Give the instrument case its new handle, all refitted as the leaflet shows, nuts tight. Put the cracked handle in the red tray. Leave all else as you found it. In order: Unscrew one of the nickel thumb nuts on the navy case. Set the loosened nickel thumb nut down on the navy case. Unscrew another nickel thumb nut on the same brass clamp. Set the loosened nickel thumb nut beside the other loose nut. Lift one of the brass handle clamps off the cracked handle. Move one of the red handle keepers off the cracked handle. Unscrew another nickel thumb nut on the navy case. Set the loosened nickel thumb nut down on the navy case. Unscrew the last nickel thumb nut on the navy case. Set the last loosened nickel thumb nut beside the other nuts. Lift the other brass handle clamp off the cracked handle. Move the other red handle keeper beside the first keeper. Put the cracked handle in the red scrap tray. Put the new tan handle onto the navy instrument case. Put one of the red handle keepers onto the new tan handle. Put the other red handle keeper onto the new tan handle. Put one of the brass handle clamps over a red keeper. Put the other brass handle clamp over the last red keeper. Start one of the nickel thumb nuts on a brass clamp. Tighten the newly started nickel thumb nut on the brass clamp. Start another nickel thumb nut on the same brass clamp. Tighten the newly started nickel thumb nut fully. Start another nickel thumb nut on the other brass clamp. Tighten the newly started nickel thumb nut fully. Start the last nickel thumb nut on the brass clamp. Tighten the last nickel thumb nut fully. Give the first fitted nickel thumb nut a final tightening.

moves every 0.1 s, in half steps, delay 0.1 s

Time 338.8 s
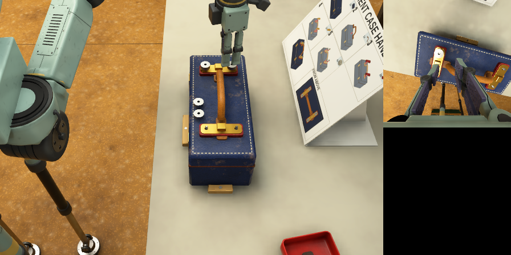C551 R517649430500600500531500405033e435615455

R463500435499420502500e489498501
R461502434498418501500e490496499
R461500434498420499500e495502503
R461504434500422500500e499502502
R461510434499420502500e502502501
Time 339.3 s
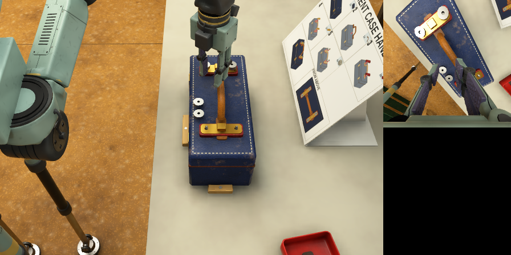C551 R507648413501600501586500450033e432614455

R467522442498430501500e496496499
R476538455498444501500e500512506
R483544472500462500500e507524511
R492540485500482500500e507526511
R496528493498494501500
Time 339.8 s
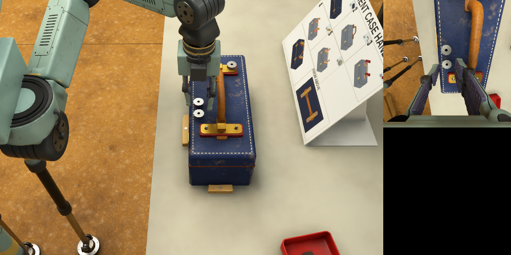C551 R500657400500600501600500498033e432616456

R500512500
R502504501500500500500
R500500500
hold
R500504500
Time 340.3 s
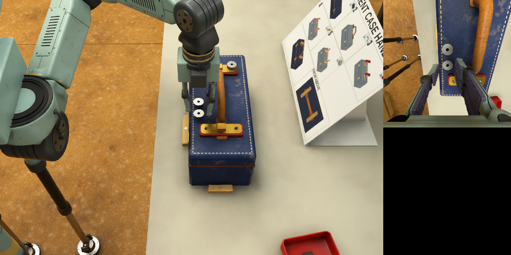C551 R500659400500600500600500499033e433618457

R500510500
R501516498
R501520498
R500520500
R499514502
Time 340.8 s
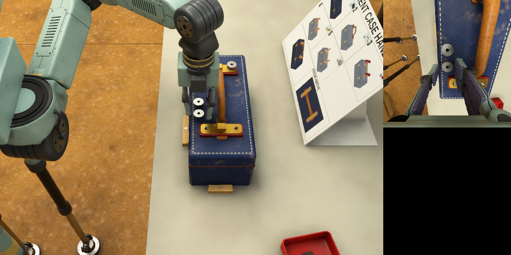C551 R500663400500600500600500499033e433619457

R500506500
hold
hold
R500500500500500500483
hold
hold
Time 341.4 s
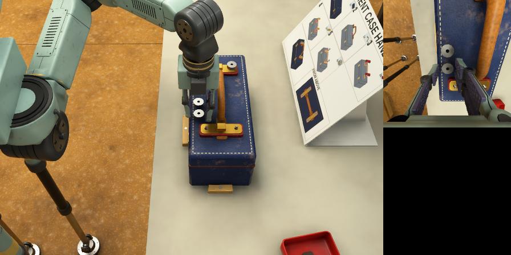C551 R500664400500600500600500499033e433620457

hold
hold
hold
hold
hold
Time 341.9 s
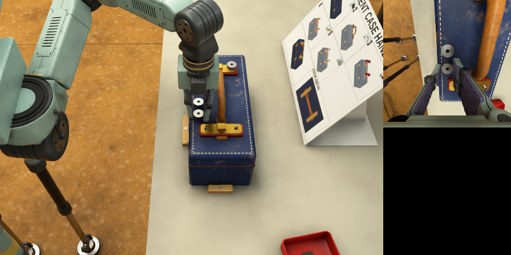C551 R500664400500600500600500499022e433620457

R500496500
R501490498500496500500
R505476491500486500500
R508466480500472500500
R513472462500448500500e522462475
R519484451500430500500e537472476
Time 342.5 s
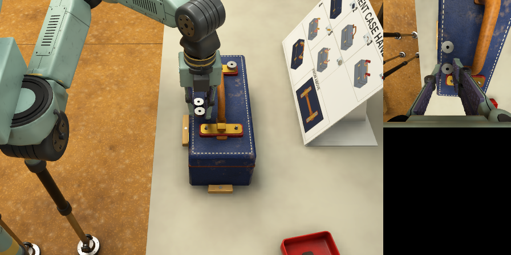C551 R501660398500600500600500510022e434615455

R517494457500440500500e532478478
R513498471500458500500e518480482
R506500487498478499500
R502500494
hold
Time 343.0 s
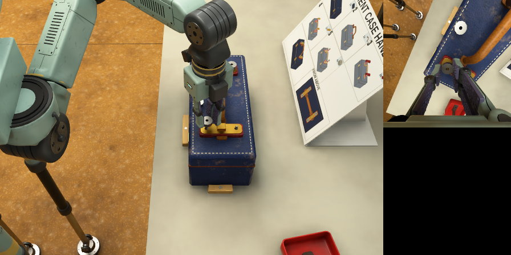C551 R505658389500600500585500552022e440609450

hold
hold
R499504502
R498508499
R498512499
R500512500
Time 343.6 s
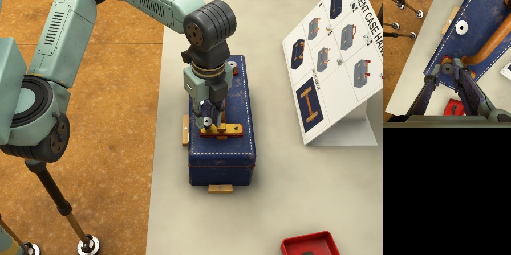C551 R505658389500600500585500552022e440609450

R500510500
R500506500
hold
hold
R500502500500534500500
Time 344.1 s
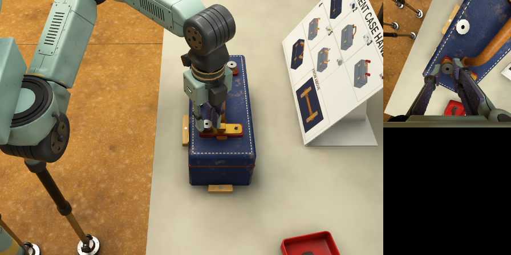C551 R505660389500600500585500552022e440610450

R500502500500568500500
R500502500500594500500
R500502500500604500500e535560517
R500502500500610500500
R500502500500612500500e517532507
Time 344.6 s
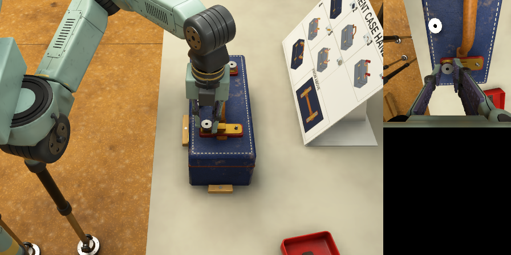C551 R505660389500600500599500483022e445619453

R500502500500612500500e505516506
R500502500500610500500e501506502
R500502500500610500500e499504502
R500502500500612500500e499502502
R500502500500610500500e498500501
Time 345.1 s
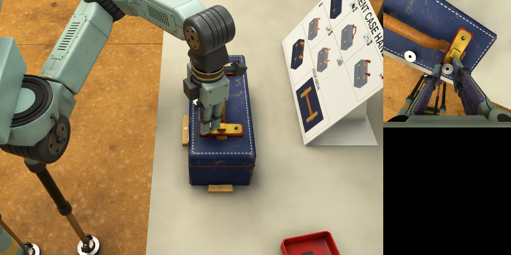C551 R505660389500600500536500407022e448624454

R500502500500610500500e498500501
R500502500499612502500e504508501
R500502500499610502500e502502501
R500502500500612500500e496494499
R500502500500612500500e500502500
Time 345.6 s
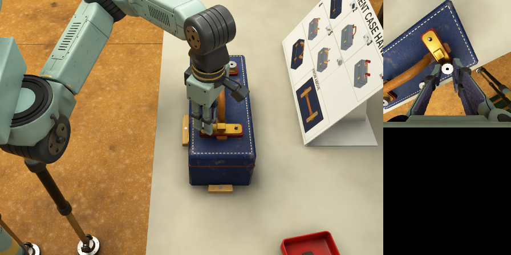C551 R505660389500600500439500420022e448624454

R500502500500612500500e500502500
R500504500500612500500e504504499
R500504500500612500500e502502501
R500504500500610500500e499494498
R500504500500612500500e500500500
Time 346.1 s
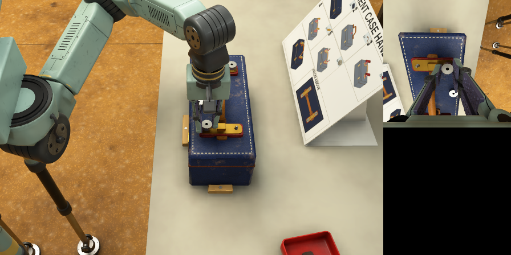C551 R505660389500600500401500510022e448624454

R500504500500612500500e502504499
R500504500500610500500e502502499
R500504500500612500500e504506499
R500504500500610500500e502502501
R500504500500614500500e499494498
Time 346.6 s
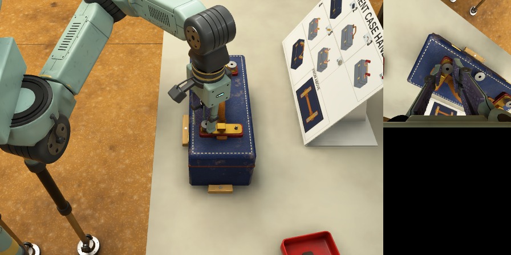C551 R505661388500600500457500590022e448624454

R498504499500614500500e502504501
R500504500500610500500e504508501
R500504500500598500500e504508501
R500504500500584500510
R500504500500552500508
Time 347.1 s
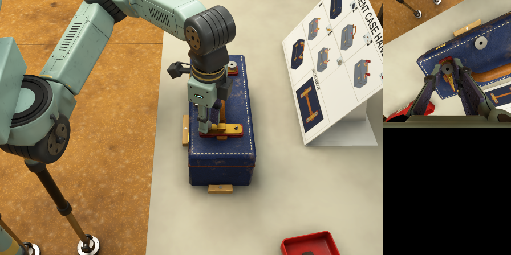C551 R505661388500600500550500587022e449625454

hold
hold
R500502500500494500500
R500502500500466500500
R500502500500432500500e478462496
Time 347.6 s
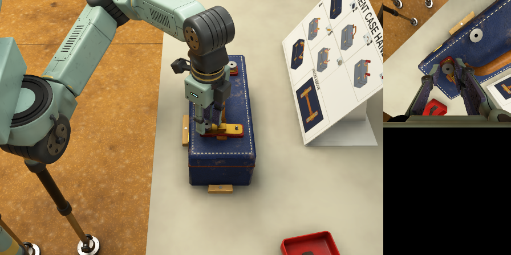C551 R505661388500600500559500580030e450628455

R499500502499406502500
R499498502499396502500
R502498501500388500500e478460491
R502498501500390500500e486472492
R500500500500390500500e494492498
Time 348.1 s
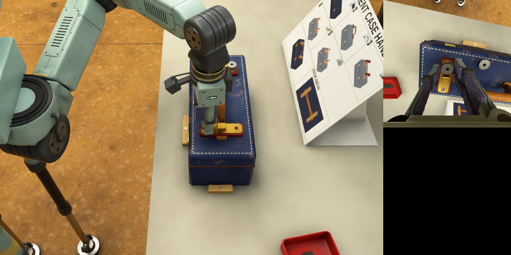C551 R505660388500600500474500597031e444617453

R500500500500388500500e502504501
R502500501500390500500e501506502
R502500501500388500500e499502502
R500500500500388500500e498500501
R500500500500390500500e498498501
